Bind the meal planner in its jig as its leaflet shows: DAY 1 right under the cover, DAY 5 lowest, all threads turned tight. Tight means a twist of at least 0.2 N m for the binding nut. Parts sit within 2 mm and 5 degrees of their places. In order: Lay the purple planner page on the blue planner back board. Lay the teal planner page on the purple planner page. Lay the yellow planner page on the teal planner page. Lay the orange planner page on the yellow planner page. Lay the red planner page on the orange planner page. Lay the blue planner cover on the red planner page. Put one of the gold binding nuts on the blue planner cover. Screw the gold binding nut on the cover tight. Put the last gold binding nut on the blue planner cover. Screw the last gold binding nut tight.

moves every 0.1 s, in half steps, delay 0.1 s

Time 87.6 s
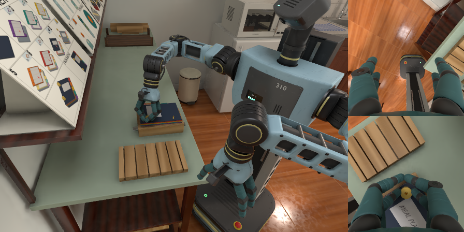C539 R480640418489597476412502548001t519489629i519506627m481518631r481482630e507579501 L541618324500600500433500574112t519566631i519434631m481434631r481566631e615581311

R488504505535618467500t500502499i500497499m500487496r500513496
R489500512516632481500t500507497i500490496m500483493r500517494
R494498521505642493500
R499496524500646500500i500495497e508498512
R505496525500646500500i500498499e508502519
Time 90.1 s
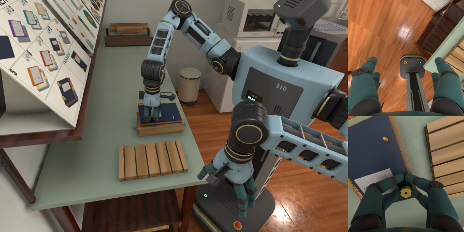C539 R487642421500600500491500400008t519486630i519510629m481518631r481481631e509554486 L541618324500600500433500574112t519566631i519434631m481434631r481566631e615581311

Rt500507497i500490495m500483493r500517493
hold
Ri500495498
hold
Rt500496501i500505502m500491497r500509497
Rt500493502i500510504m500497499r500503499
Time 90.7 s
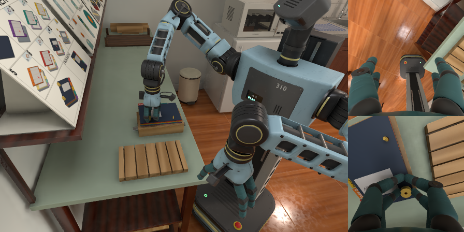C539 R487642421500600500491500400000t519490628i519505626m481517630r481482630e509554487 L541618324500600500433500574112t519566631i519434631m481434631r481566631e615581311

Rt500495502i500508503m500495499r500505499
Rt500502500i500498500m500488496r500512496
Rt500507498i500490496m500483494r500517494
hold
Ri500494497m500483493
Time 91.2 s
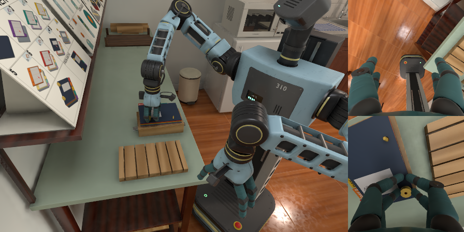C539 R487642421500600500491500400000t519490628i519504626m481517631r481482630e509554487 L541618324500600500433500574112t519566631i519434631m481434631r481566631e615581311

hold
Rt500501499i500499499m500485494r500515494
Rt500495501i500507502m500493497r500507497
Rt500486503i500518505m500505500r500496500
Rt500483504i500522505m500510501r500491501
Rt500487502i500518503m500511501r500490501
Rm500508500
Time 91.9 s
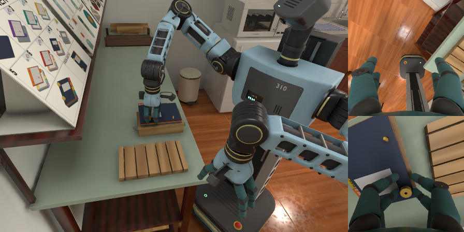C539 R487642421500600500491500400032t519475631i519523631m481525631r481475631e509554487 L541618324500600500433500574112t519566631i519434631m481434631r481566631e615581311

Rm500503500r500497500
hold
R501496504498482501500
R498494510498438501500
R494492515500396500500
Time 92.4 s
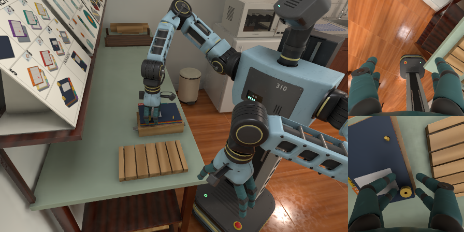C539 R487641421500600500503500400039t519472631i519528631m481528631r481472631e510555488 L541618324500600500433500574112t519566631i519434631m481434631r481566631e615581311

R490494516500368500500e491540526
R488498513500360500500e488540520
R485500507501356502500e488536513
R487500503501356502500e488528505
R489498499501356502500e489522499
